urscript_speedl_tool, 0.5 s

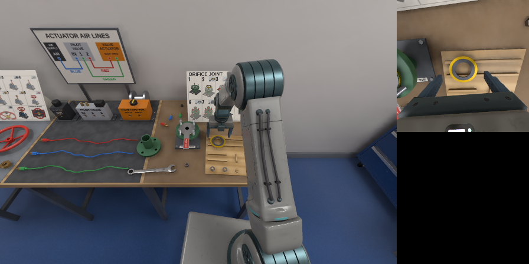R 108 666 566, -1 100 0, 100 1 0, 100. Base. Camera 740, 0 75 66, 100 0 0

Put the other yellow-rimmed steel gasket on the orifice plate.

speedl(in_tool([-0.001, 0.002, 0.019, 0.00, 0.00, 0.00]), a=5)
rq_move(23)
set_base([0.000, 0.000, 0.000])
